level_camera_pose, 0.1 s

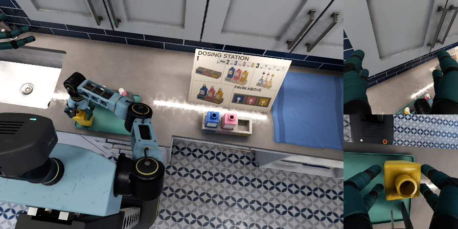R -424 1095 377, -20 94 -26, -98 -18 10, 62, tips 19 -39 131, 19 39 131, -19 39 131, -19 -39 131. L -465 600 489, 60 24 77, 79 -1 -61, 112, tips 19 66 131, 19 -66 131, -19 -66 131, -19 66 131. Base. Camera 1201, 0 95 32, 100 0 0
R394774344480594474402482510062t500500500i500500500m500500500r500500500 L384650372560524577579499439112t500500500i500500500m500500500r500500500 B500500500

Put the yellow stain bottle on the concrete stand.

R394774344480594474402482510036t500512500i500488500m500488500r500512500 L384650372559524577579500439112
